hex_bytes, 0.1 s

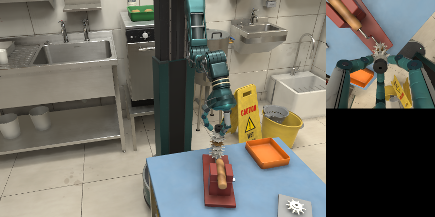R 189 560 818, 0 100 0, -28 0 96, 37, tips 0 -27 153, 23 13 153, -23 13 152. Base. Camera 1591, -1 50 86, 100 2 0

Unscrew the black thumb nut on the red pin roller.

800800800800800800CCA8008418007BE7E07FF8357E27FF800800800
